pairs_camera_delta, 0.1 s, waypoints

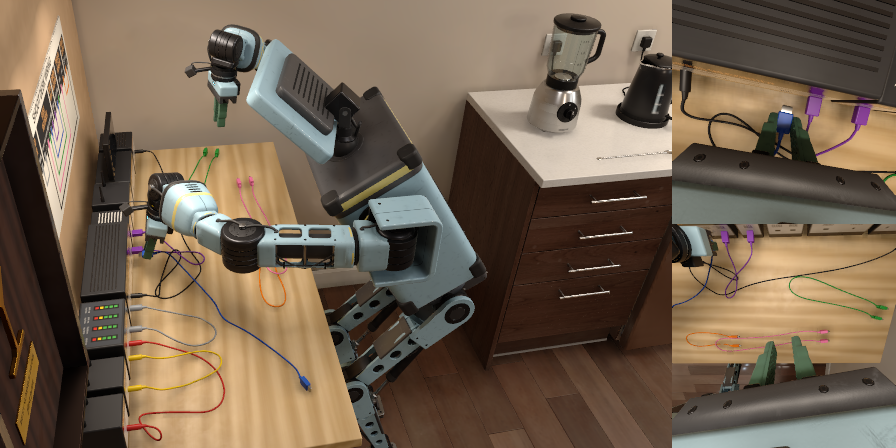R -317 -283 1816, -18 82 55, -42 -56 71, 23. L -492 71 1750, -36 78 50, -20 -59 78, 19. Base. Camera 1184, 5 -80 -59

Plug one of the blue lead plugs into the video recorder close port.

R: position x=+0 y=+0 z=+0 | L: position x=-2 y=+4 z=+5 rotation rx=+0.1 ry=-0.5 rz=-0.1 grip=-9 | base forward=+0 left=+0 turn_left=+0.0
